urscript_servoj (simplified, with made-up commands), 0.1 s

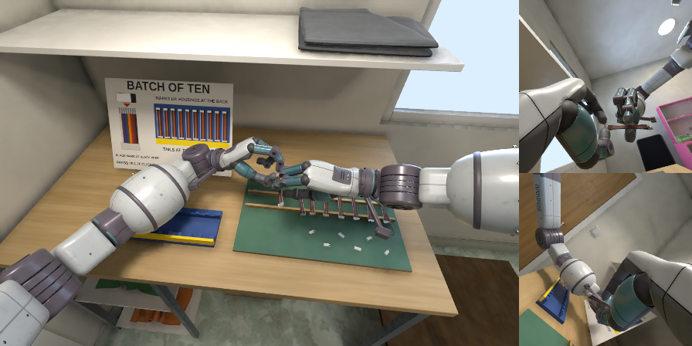R joints 112 61 -119 117 37 28 18, 597 -59 171, 33 70 -64, -3 68 73, 8, tips 21 36 153, 24 76 155, 9 54 93. L joints 65 28 -52 78 157 -71 -85, 646 -55 173, -37 -88 -31, -8 36 -93, 2, tips 24 -42 133, 27 -73 136, 9 -55 83. Torso joints 469. Base. Head 0 46. Camera 203 0 631, 70 0 -72, 0 -100 0
right: servoj([1.9471, 1.0655, -2.0757, 2.0333, 0.6490, 0.4815, 0.3112])
right: rq_move(237)
right: set_thumb([0.021, 0.036, 0.153])
right: set_index([0.024, 0.076, 0.155])
right: set_middle([0.009, 0.054, 0.093])
left: servoj([1.1377, 0.4883, -0.9051, 1.3682, 2.7403, -1.2332, -1.4866])
left: rq_move(251)
left: set_thumb([0.024, -0.042, 0.133])
left: set_index([0.027, -0.073, 0.136])
left: set_middle([0.009, -0.055, 0.083])
set_torso([0.469])
set_base([0.000, 0.000, 0.0000])
set_head([-0.0010, 0.7980])

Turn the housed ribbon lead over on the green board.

right: rq_move(249)
right: set_thumb([0.021, 0.040, 0.153])
right: set_index([0.024, 0.071, 0.155])
left: servoj([1.1373, 0.4888, -0.9049, 1.3699, 2.7401, -1.2321, -1.4860])
left: rq_move(255)
left: set_thumb([0.024, -0.044, 0.132])
left: set_index([0.027, -0.071, 0.134])
set_base([0.000, 0.000, 0.0002])
